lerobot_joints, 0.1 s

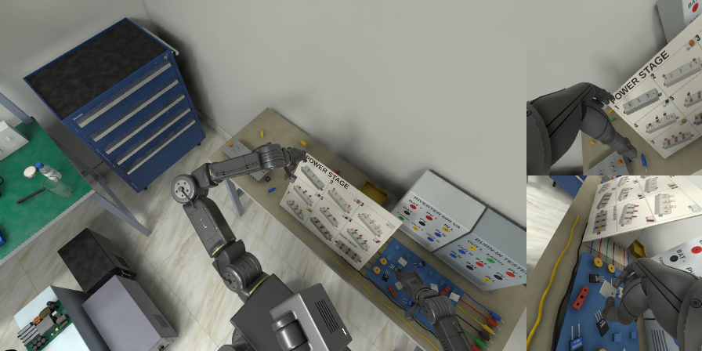R joints 80 68 -93 122 81 -44 -12, 454 -186 70, 11 -6 -99, 44 90 0, 11, tips 14 22 91, 15 54 92, 6 37 55, -8 35 48, -18 35 44. L joints 145 78 -115 119 89 -81 40, 448 331 312, 0 0 -100, -100 0 0, 81, tips 13 10 103, 18 -89 104, 3 -90 105, -11 -90 102, -24 -88 86. Torso joints 679. Base. Camera 50 17 1211, 30 37 -88, 70 -71 -7
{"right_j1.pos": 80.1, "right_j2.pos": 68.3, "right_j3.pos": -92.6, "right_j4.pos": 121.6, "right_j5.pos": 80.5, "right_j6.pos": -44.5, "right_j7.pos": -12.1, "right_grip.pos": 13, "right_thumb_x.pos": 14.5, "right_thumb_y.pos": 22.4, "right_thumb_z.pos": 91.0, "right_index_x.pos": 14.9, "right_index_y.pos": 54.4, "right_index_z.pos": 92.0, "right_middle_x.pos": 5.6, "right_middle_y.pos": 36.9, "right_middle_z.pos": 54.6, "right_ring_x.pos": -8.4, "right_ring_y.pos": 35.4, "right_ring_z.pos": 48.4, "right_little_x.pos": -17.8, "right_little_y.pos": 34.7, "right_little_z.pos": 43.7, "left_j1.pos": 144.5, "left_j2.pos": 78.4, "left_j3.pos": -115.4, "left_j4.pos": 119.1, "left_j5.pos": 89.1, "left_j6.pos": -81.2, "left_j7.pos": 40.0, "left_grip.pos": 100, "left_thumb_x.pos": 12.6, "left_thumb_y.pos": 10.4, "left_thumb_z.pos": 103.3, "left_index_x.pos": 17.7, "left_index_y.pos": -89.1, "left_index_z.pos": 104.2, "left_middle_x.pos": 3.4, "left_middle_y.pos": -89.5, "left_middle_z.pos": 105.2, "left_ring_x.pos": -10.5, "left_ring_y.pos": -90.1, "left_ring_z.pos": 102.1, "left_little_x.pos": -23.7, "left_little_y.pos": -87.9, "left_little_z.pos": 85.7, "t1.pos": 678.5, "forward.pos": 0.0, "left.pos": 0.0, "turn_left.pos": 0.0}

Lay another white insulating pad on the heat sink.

{"right_j1.pos": 80.1, "right_j2.pos": 73.4, "right_j3.pos": -92.1, "right_j4.pos": 130.1, "right_j5.pos": 77.7, "right_j6.pos": -45.7, "right_j7.pos": -7.7, "right_grip.pos": 0, "right_thumb_x.pos": 14.4, "right_thumb_y.pos": 26.2, "right_thumb_z.pos": 89.6, "right_index_x.pos": 15.5, "right_index_y.pos": 49.8, "right_index_z.pos": 90.2, "right_middle_x.pos": 5.5, "right_middle_y.pos": 36.8, "right_middle_z.pos": 55.4, "right_ring_x.pos": -8.6, "right_ring_y.pos": 34.8, "right_ring_z.pos": 49.0, "right_little_x.pos": -17.5, "right_little_y.pos": 34.8, "right_little_z.pos": 43.5, "left_j1.pos": 144.5, "left_j2.pos": 78.5, "left_j3.pos": -115.4, "left_j4.pos": 119.2, "left_j5.pos": 89.1, "left_j6.pos": -81.2, "left_j7.pos": 40.0, "left_grip.pos": 100, "left_thumb_x.pos": 12.6, "left_thumb_y.pos": 10.4, "left_thumb_z.pos": 103.3, "left_index_x.pos": 17.7, "left_index_y.pos": -89.1, "left_index_z.pos": 104.2, "left_middle_x.pos": 3.4, "left_middle_y.pos": -89.5, "left_middle_z.pos": 105.2, "left_ring_x.pos": -10.5, "left_ring_y.pos": -90.1, "left_ring_z.pos": 102.1, "left_little_x.pos": -23.7, "left_little_y.pos": -87.9, "left_little_z.pos": 85.7, "t1.pos": 678.5, "forward.pos": 0.0, "left.pos": -0.1, "turn_left.pos": 0.0}
